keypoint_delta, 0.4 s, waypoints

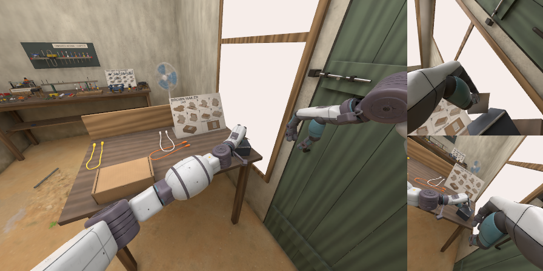R 333 290 437, -5 99 16, -25 -17 95, 24, tips 21 36 154, 30 80 155, 6 80 155. L 222 437 709, 42 53 74, -26 85 -46, 0, tips 21 -50 152, 25 -65 154, 9 -56 79. Base. Head 0 31. Camera 1414, 0 52 85, 100 0 0

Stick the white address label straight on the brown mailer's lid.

R500500500501500495499499504t500500500i500500500m500500500 L499409502499501499499501499t501488496i502514494m500500500 B500500500
